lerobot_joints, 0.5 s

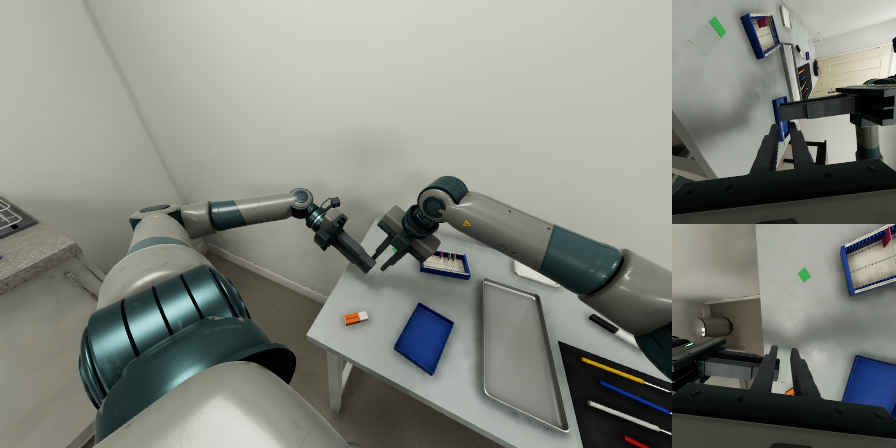R joints 84 -8 -85 87 -94 73 -95, 485 288 96, -6 37 -93, 14 -92 -38, 24. L joints -5 73 -5 115 135 -58 13, 451 302 95, 14 -91 -38, 6 -38 92, 20. Torso joints 683. Base. Camera 113 66 568, 53 56 -63, 73 -68 0
{"right_j1.pos": 84.4, "right_j2.pos": -7.9, "right_j3.pos": -85.0, "right_j4.pos": 86.9, "right_j5.pos": -94.3, "right_j6.pos": 73.2, "right_j7.pos": -94.6, "right_grip.pos": 19, "left_j1.pos": -4.5, "left_j2.pos": 73.0, "left_j3.pos": -5.1, "left_j4.pos": 114.6, "left_j5.pos": 134.8, "left_j6.pos": -58.3, "left_j7.pos": 12.7, "left_grip.pos": 15, "t1.pos": 683.0, "forward.pos": 0.0, "left.pos": 0.0, "turn_left.pos": 0.0}

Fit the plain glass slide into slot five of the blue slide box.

{"right_j1.pos": 84.4, "right_j2.pos": -7.9, "right_j3.pos": -85.0, "right_j4.pos": 86.9, "right_j5.pos": -94.3, "right_j6.pos": 73.2, "right_j7.pos": -94.6, "right_grip.pos": 17, "left_j1.pos": -4.3, "left_j2.pos": 72.8, "left_j3.pos": -5.4, "left_j4.pos": 114.6, "left_j5.pos": 134.6, "left_j6.pos": -58.2, "left_j7.pos": 12.9, "left_grip.pos": 0, "t1.pos": 683.0, "forward.pos": 0.0, "left.pos": 0.1, "turn_left.pos": 0.0}
